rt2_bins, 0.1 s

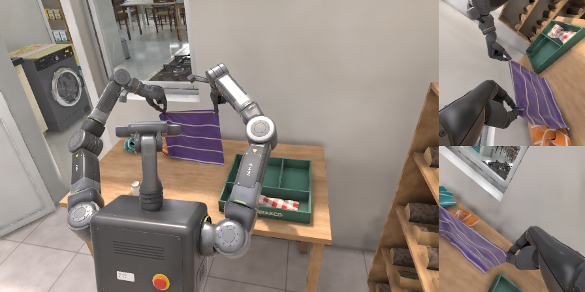R 691 -61 1044, -1 8 -100, 100 9 0, 0, tips 13 41 125, 17 50 125, 7 45 63, -10 43 56, -22 41 51. L 691 186 1041, 35 -13 -93, -14 97 -19, 0, tips 16 -40 123, 17 -54 124, 7 -45 63, -10 -43 56, -22 -42 51. Base. Camera -451 -347 1605, 82 21 -53, 20 -98 -6

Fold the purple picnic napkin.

0 123 128 127 128 128 128 255 128 128 128 128 128 128 128 128 128 128 128 128 128 128 128 123 128 127 128 128 128 255 128 128 128 128 128 128 128 128 128 128 128 128 128 128 128 128 128 128
